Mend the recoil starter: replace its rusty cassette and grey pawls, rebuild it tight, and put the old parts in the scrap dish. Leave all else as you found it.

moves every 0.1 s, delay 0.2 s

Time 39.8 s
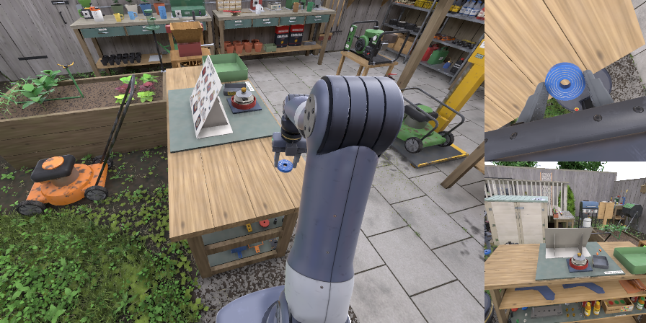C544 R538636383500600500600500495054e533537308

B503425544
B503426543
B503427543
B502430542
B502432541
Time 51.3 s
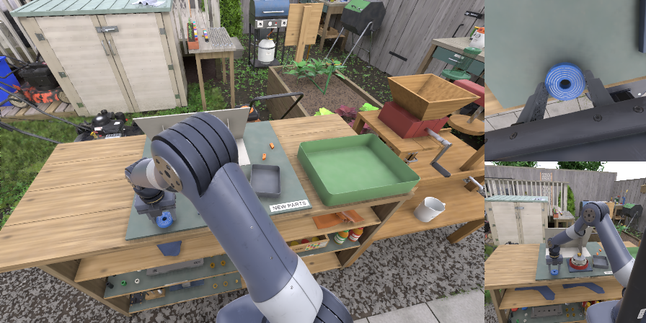C544 R433665346500600500598500521054e483550305

hold
R501500500
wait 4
R502499500
hold
hold
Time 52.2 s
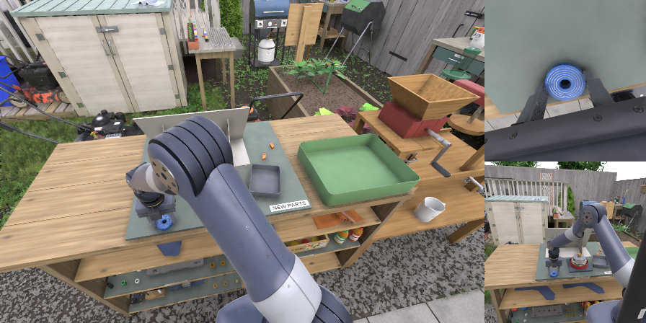C544 R432668346500600500598500521054e481552306

hold
R501499500500500500513
hold
hold
hold
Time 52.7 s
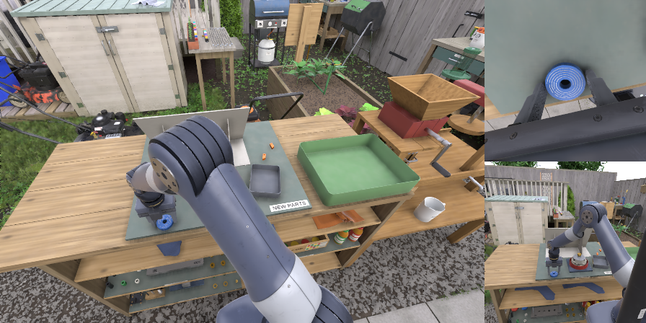C544 R432668346500600500598500521064e481552306

R501496499
R501489499
R502480500500505500475
R505471502500514500500
R509465505500523500500
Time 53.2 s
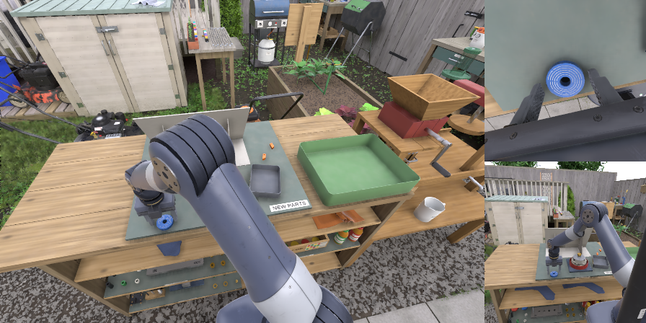C544 R432665346500600500598500520067e482551306

R513462508500529500500
R516464510500532500500
R519468512500533500500
R521473514500533500500
R523476516500533500500
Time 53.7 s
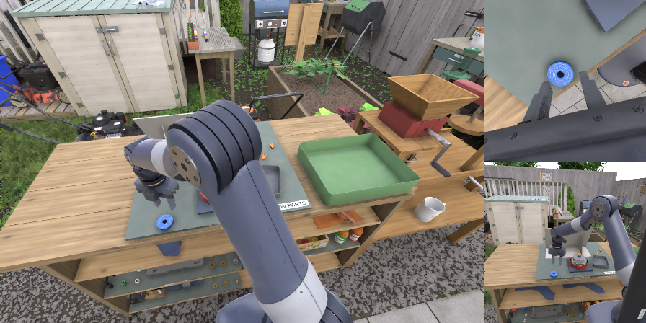C544 R438647350500600500596500472042e491544302

R525480517500533500500
R527483518500534500500
R527486519500533500500
R528488519500533500500
R530490520500533500500
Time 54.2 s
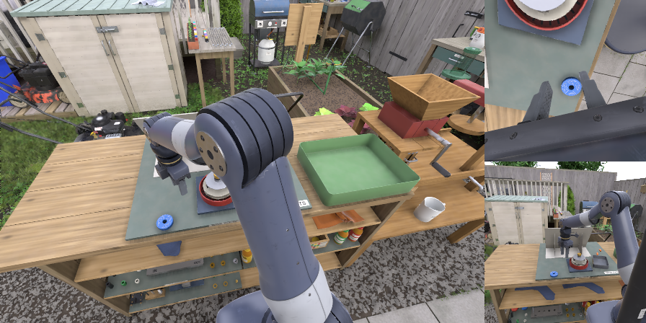C544 R451636359500600500561501421042e500539301

R531491521500533500500
R531493521500533500500
R532495522500532500500
R531497522500529499500
R528498519500524499500
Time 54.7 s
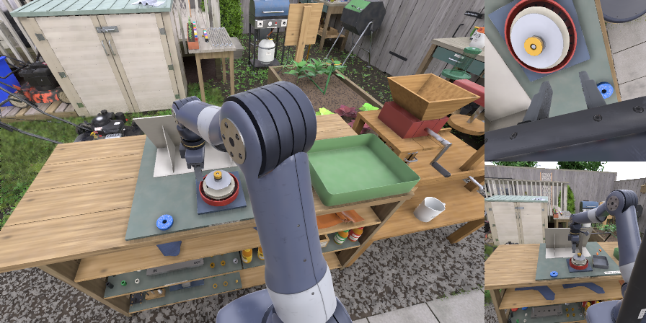C544 R467631371499600500503500400042e507538304

R521499514500517500500
R514499509500510500500
R508499504500505500500
hold
hold
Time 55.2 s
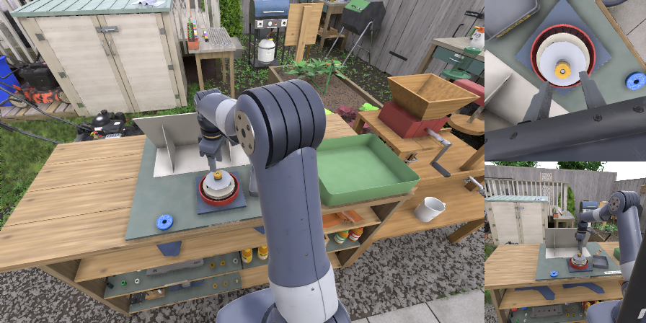C544 R478631379500600500469500405042e511539308

hold
hold
hold
R500500499
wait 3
R500503501500504500500
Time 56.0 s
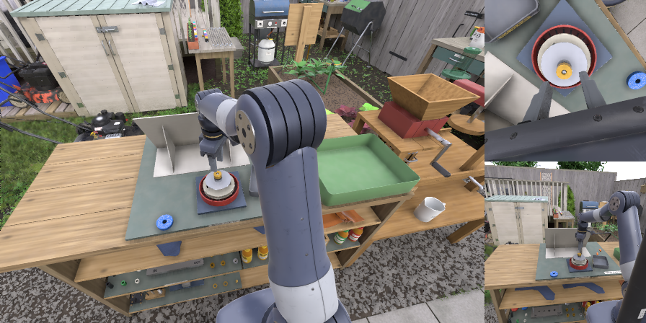C544 R478631379500600500469500405042e511539308

R500508502501508500500
R500512502501512500500
R500513500500515500500
R500514500500516500500
R500514500500516500500
R501516500500513500500
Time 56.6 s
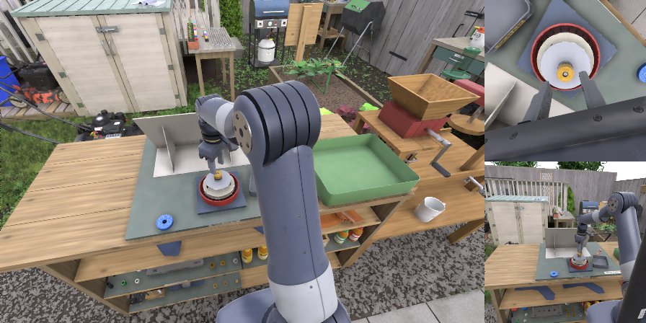C544 R478636380500600500453500412042e510540310

R501516500500510500500
R501513500500506500500
R501509499
hold
hold
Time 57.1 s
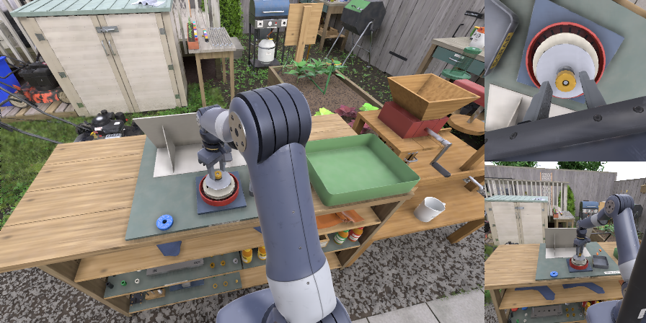C544 R478644380500600500435500424042e508543313

R501499499500500500460
R501499499500500500460
R501499499500500501460
hold
R501499500
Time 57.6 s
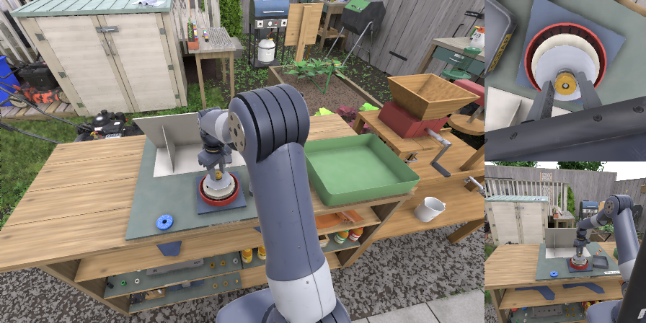C544 R478645380500600500435500424032e508543314

R501499500500500500500
R501499500500496500500
R501499500500477500500
R501499500501457500500
R501499500501448500500
R501499500500446500500
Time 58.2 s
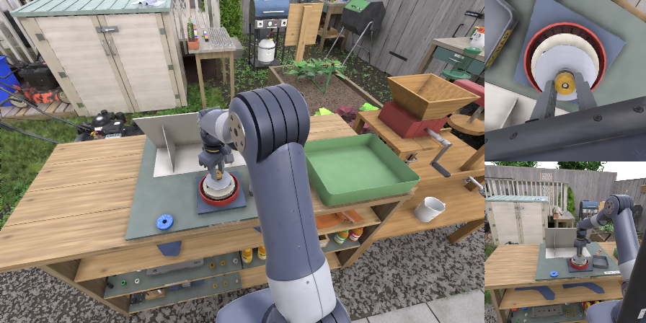C544 R477645380500600500446500416028e508543314

R501499500500446500500
R501499500501446500500
R501499500501446500500
R501499500501446500500
R501499500501446500500
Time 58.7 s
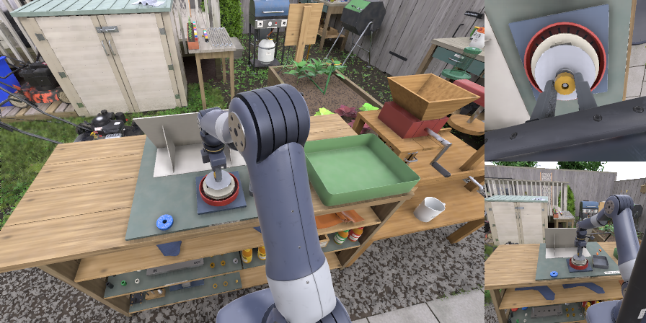C544 R477645380500600500541500409028e508543314

R501499500501446500500
R501499500501446500500
R501499500500446500500
R501499500500446500500
R501499500500446500500
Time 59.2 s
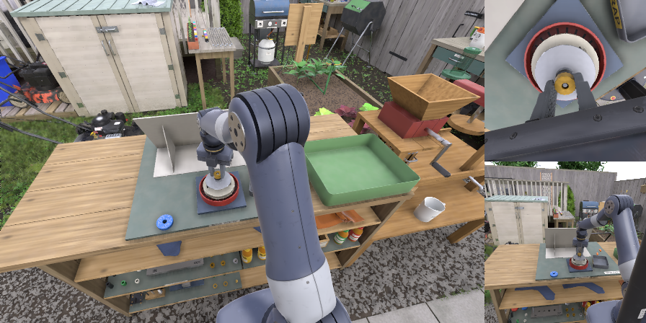C544 R477645380500600500599500485028e508543313

R501499500500446500500
R501499500500446500500
R501499500500446500500
R501499500500446500500
R501499500500446500500
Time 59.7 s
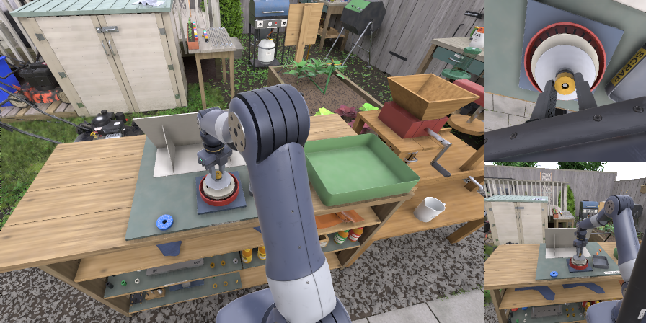C544 R478645380500600500565500576028e508543313

R501499500500446500500
R501499500500446500500
R501499500500446500500
R501499500500446500500
R501499500500447500500
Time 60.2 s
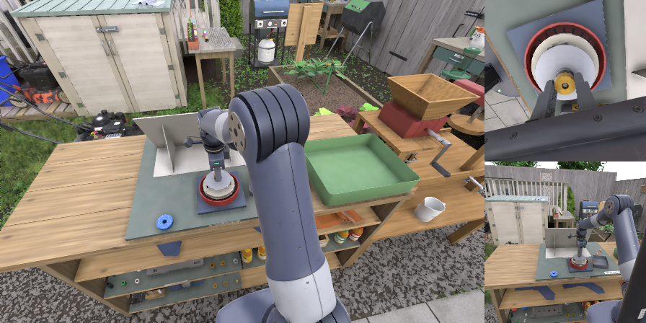C544 R478645380500600500471500596028e508543313

R501499500500446500500
R501499500500446500500
R501499499500446500500
R501499499500450500500
R501499499500468500500
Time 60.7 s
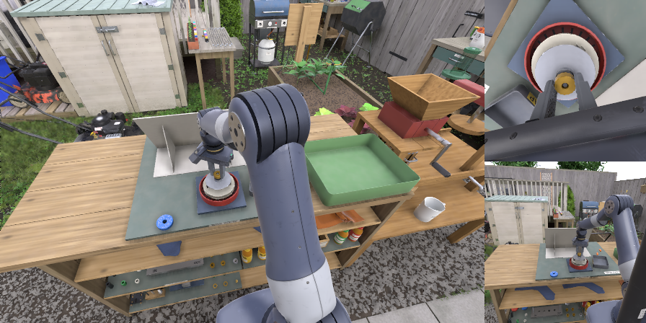C544 R478645380500600500404500527028e508543313

hold
hold
R501499499500500500500
R501499499500500500510
hold
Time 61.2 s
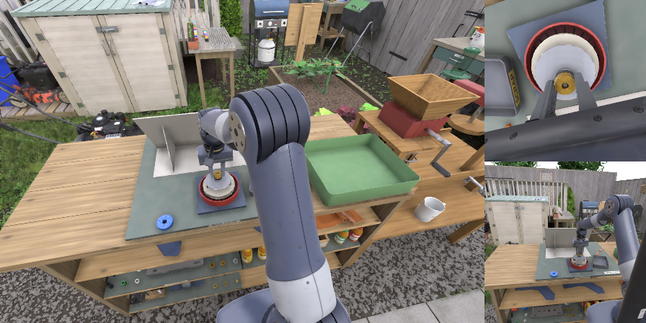C544 R477645380500600500402500479028e508543313

hold
hold
R501499500500504500500
R501499500500523500500
R501500499500544500500
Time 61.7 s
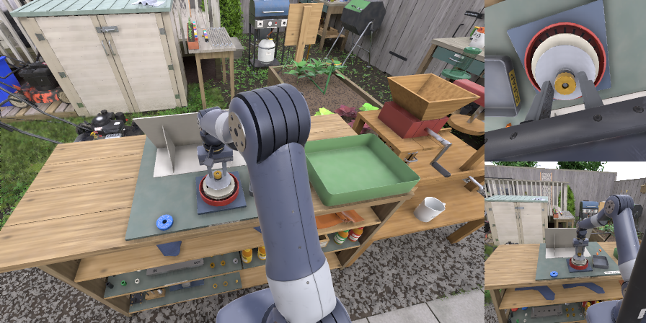C544 R477645380500600500402500479038e508543313

R501500499500554500500
R501499499500556500500
R501499500500556500500
R501499500500556500500
R501499499500556500500
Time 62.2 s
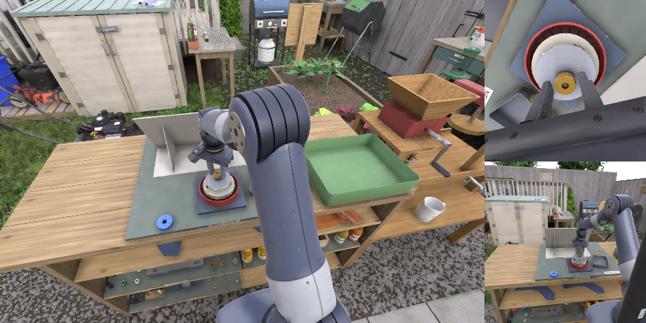C544 R478645380500600500414500551038e508543313

R500499499500556500500
R500499499500555500500
R501500499500556500500
R501500499500556500500
R501499500500556500500
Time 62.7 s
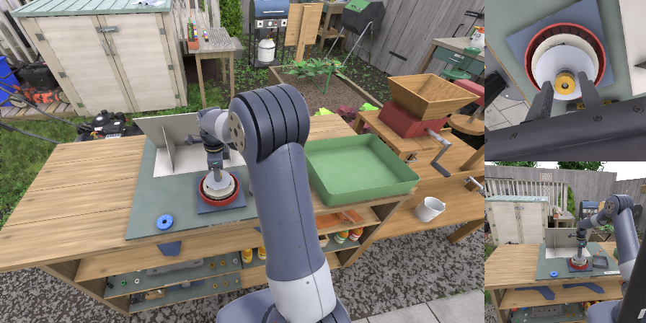C544 R477645380500600500501500600038e508543313

R501499500500556500500
R501499499501556500500
R501499499501556500500
R501499499500556501500
R501500500500556501500
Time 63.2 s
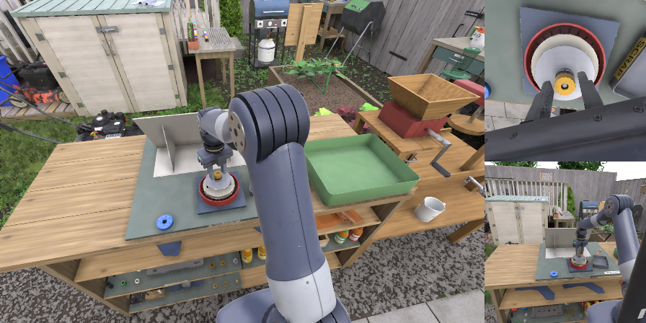C544 R478645380500600500587500549038e508543313

R501500499500556500500
R500499499500556500500
R501499499500556500500
R501499499500556501500
R501500499500556501500
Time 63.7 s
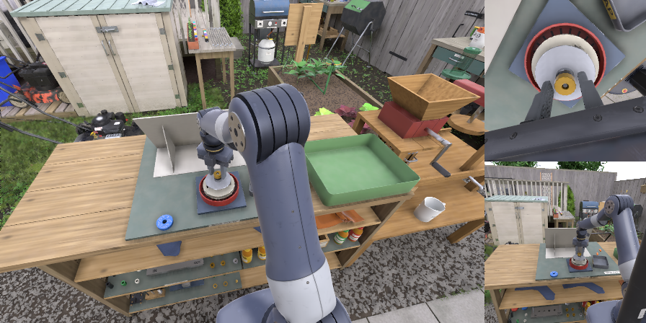C544 R477645380500600500586500450038e508543313

R501499500500556500500
R501499500500557500500
R500499499500556500500
R501499499500556500500
R501500499500556500500
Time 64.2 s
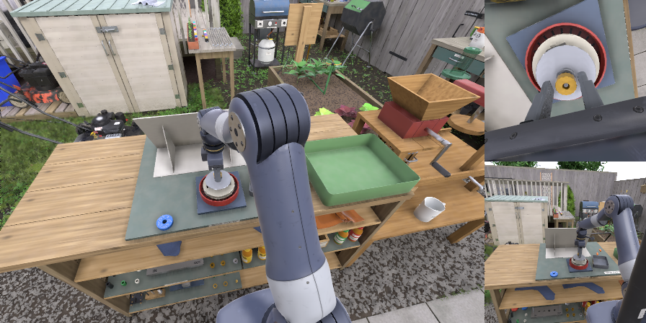C544 R478645380500600500500500400038e508543313

R501500499500552500500
R501499499500533500500
R501499500500512500500
hold
R501499499500500500462
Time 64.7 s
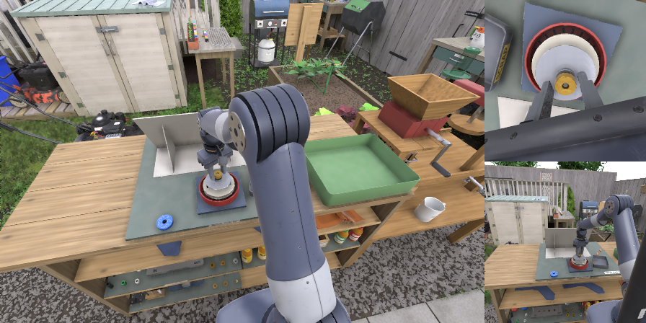C544 R478645380500600500421500438038e508543313

R500499499
hold
hold
R501500500501496500500
R501500500501477500500
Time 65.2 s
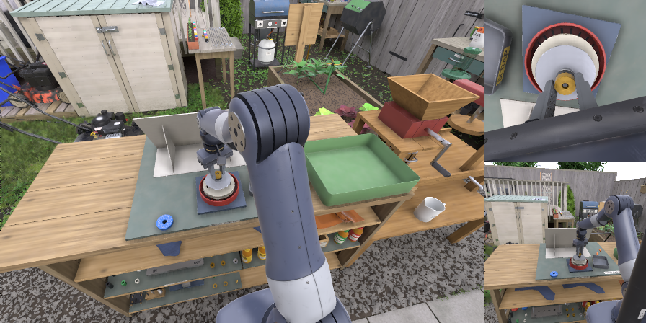C544 R477645380500600500420500440029e508543313

R501499500500456500500
R501499500500446500500
R501499500500444500500
R501499500500444500500
R501499500500444500500
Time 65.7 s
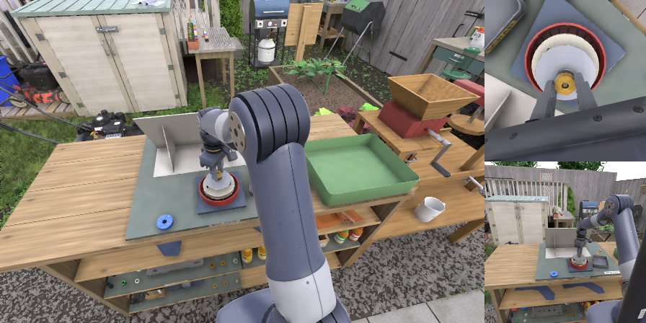C544 R478645380500600500463500407029e508543313

R501499500500444500500
R501499500500444500500
R501499500500444500500
R501499500500444500500
R501499500500444500500
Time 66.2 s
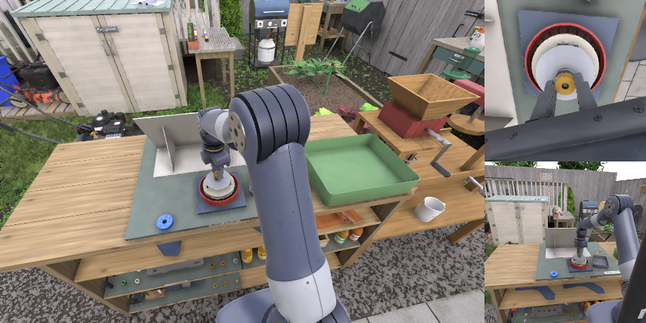C544 R478644380500600500562500421029e508543313

R501499500500444500500
R501499500500444500500
R501499500500444500500
R501499500500444500500
R501499500500445500500
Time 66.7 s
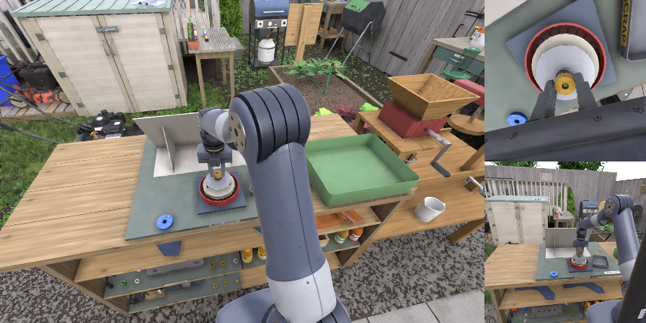C544 R477644380500600500599500514029e508543313

R501499500500444500500
R501499500500444500500
R501499500500443500500
R501499500501444500500
R501499500501444500500
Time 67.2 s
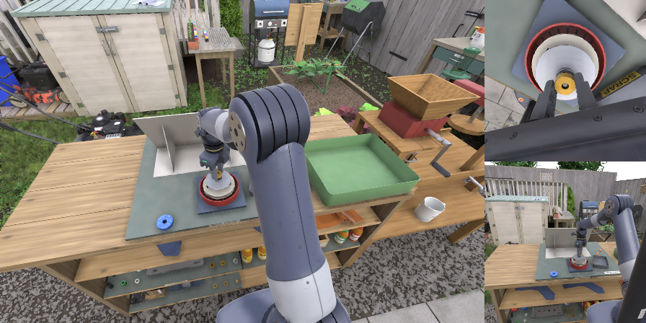C544 R477644380500600500538500592029e508543313

R501499500500444500500
R501499500500443500500
R501499500500444500500
R501499500500444500500
R501499500500444500500
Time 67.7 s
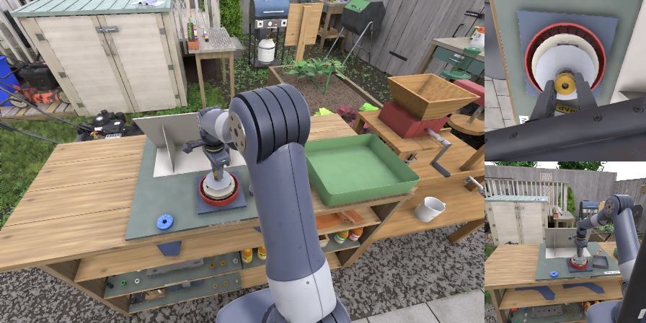C544 R477644380500600500439500579029e508543313

R501499500500444500500
R501499500500448500500
R501499500501467500500
R501499500501488500500
hold
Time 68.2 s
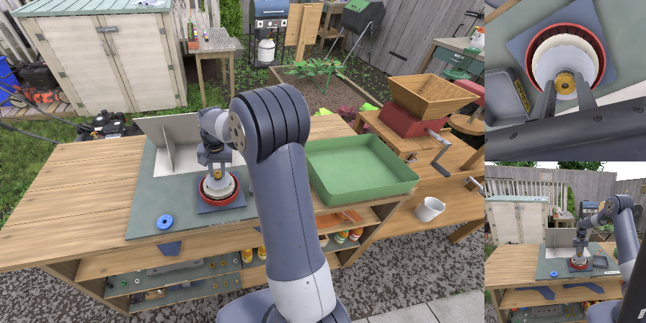C544 R477644380500600500401500490029e508543313

hold
R501499500500500500510
hold
hold
hold
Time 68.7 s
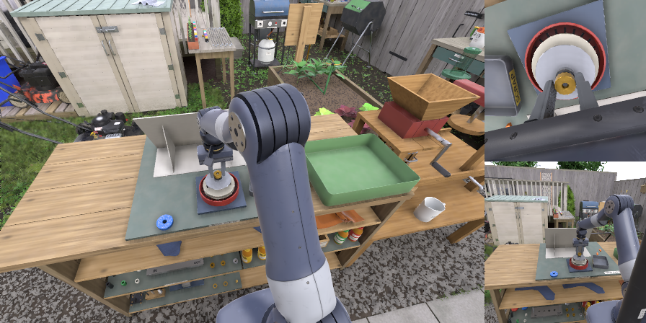C544 R477644380500600500402500479035e508543313

R501500499500512500500
R501500499500534501500
R501499499500551501500
R501499499500556500500
R501499499500556500500
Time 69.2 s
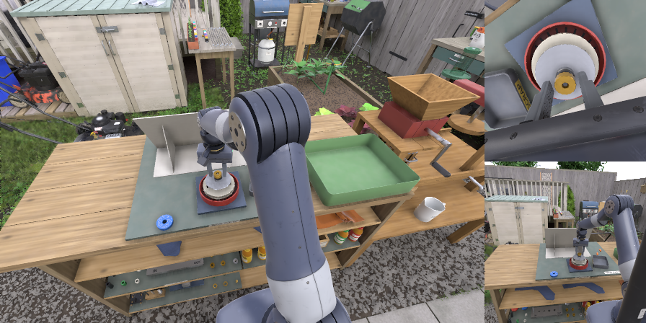C544 R478644380500600500401500512039e509543313

R500500499500555500500
R501499499500556500500
R501499499500557500500
R501499499500556500500
R501500500500556500500
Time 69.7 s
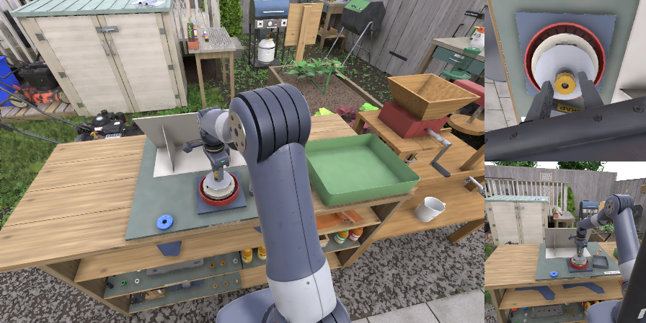C544 R478644380500600500460500592039e509543313

R501500500500556501500
R501499499500556501500
R501499499500556500500
R500499499499556500500
R500500499500556500500
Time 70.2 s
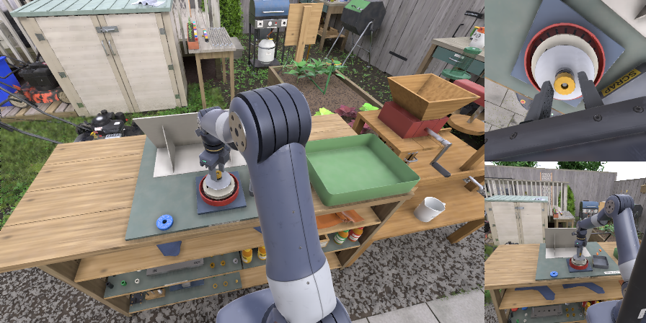C544 R478644380500600501560500580039e509543313

R501499500500556500500
R501499500500555501500
R501499500500556501500
R501499499500557500500
R501499499500556500500
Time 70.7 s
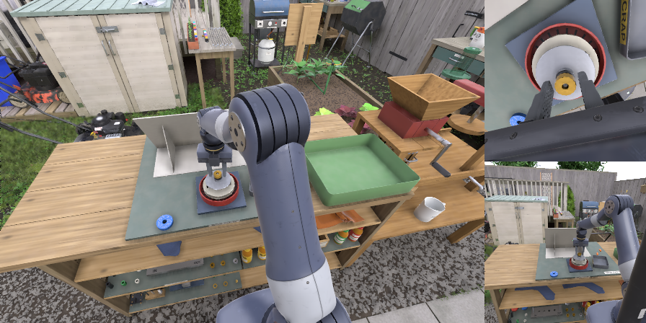C544 R478644380500600500599500489039e508543313

R501500499500556500500
R501500499500556500500
R501499499500556500500
R501499499500556500500
R501499500500556500500
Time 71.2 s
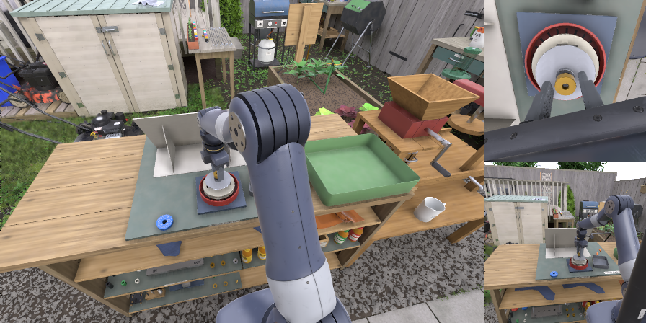C544 R478644380500600500540500409039e508543313

R500499500500556500500
R500499499501556500500
R501499499501556500500
R501499499500544500500
R501500499500521500500
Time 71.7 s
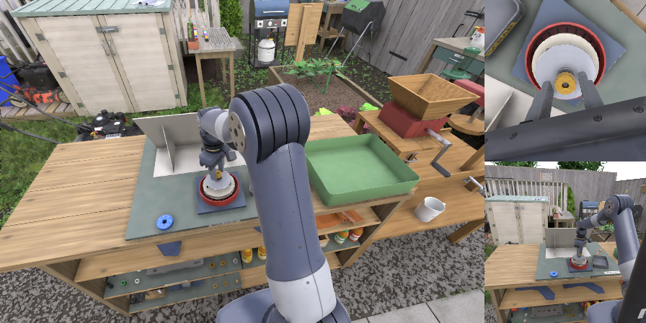C544 R477644380500600500441500419039e508543313

hold
hold
R501499500500500501461
hold
R501499499500500500500
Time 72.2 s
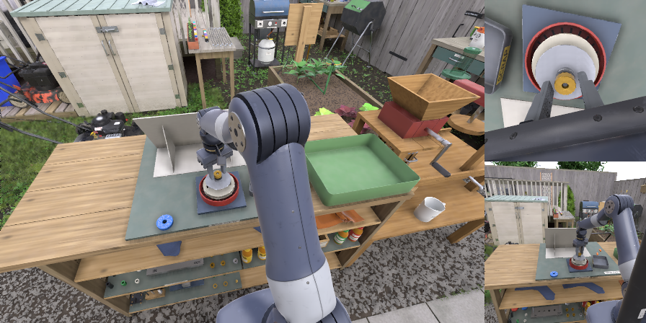C544 R477644380500600500420500440038e508543313

hold
R501499499500487500500
R501499499500465500500
R501499499500450500500
R501499499500444500500
